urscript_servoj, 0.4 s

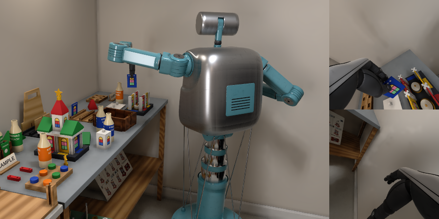R joints -44 34 24 144 31 -64 16, 249 -350 0, -9 0 -100, 100 0 -9, 96, tips 15 -12 123, 21 106 124, 4 106 125. L joints 112 56 -105 94 97 -49 7, 568 254 221, -1 -5 -100, -86 52 -2, 0, tips 15 -38 124, 22 -53 125, 4 -53 125. Torso joints 318. Base. Camera -1279 1075 664, 82 -48 -31, -49 -87 4
servoj([-0.7760, 0.5869, 0.4130, 2.5087, 0.5397, -1.1172, 0.2807]) # right
rq_move(0) # right
set_thumb([0.015, -0.012, 0.123]) # right
set_index([0.021, 0.106, 0.124]) # right
set_middle([0.004, 0.106, 0.125]) # right
servoj([1.9587, 0.9777, -1.8346, 1.6434, 1.6903, -0.8557, 0.1263]) # left
rq_move(255) # left
set_thumb([0.015, -0.038, 0.124]) # left
set_index([0.022, -0.053, 0.125]) # left
set_middle([0.004, -0.053, 0.125]) # left
set_torso([0.318])
set_base([0.000, 0.000, 0.0000])

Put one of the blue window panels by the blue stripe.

servoj([-0.7746, 0.5853, 0.4079, 2.5037, 0.5362, -1.1137, 0.2790]) # right
servoj([1.8754, 0.7981, -1.7953, 1.5046, 1.8487, -0.8233, -0.1258]) # left
set_thumb([0.016, -0.049, 0.121]) # left
set_index([0.021, -0.046, 0.123]) # left
set_middle([0.005, -0.049, 0.123]) # left
set_torso([0.320])
set_base([0.000, 0.000, -0.0001])
